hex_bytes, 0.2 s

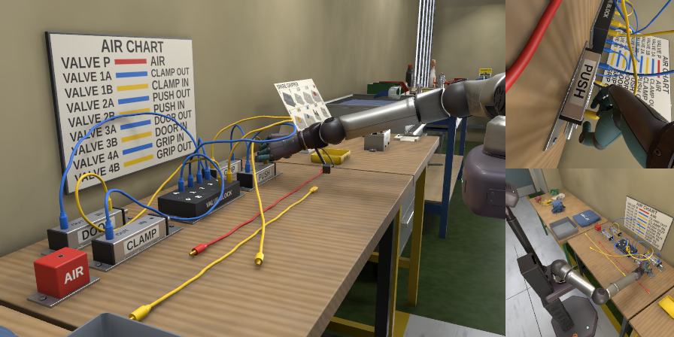R 28 311 1368, -57 45 69, -79 -6 -61, 17, tips 18 25 108, 17 69 108, 6 44 72, -10 41 63, -22 39 57. Base. Camera 366, 0 24 97, 100 2 0

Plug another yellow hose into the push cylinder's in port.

800800800800800800D8E8058108058057F48048037F980F7FD80381180A804823800800800
